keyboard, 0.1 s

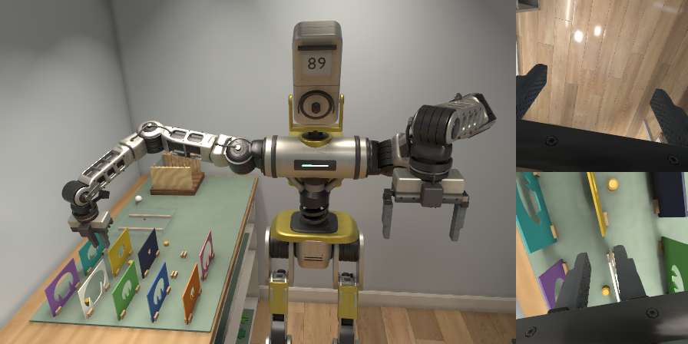R -517 702 1063, 4 97 25, 99 0 -13, 26. L 284 429 649, 0 100 0, 99 0 -13, 110. Base. Camera 860, -2 41 91, 100 4 0

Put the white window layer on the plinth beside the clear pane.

B 22 0 0.3
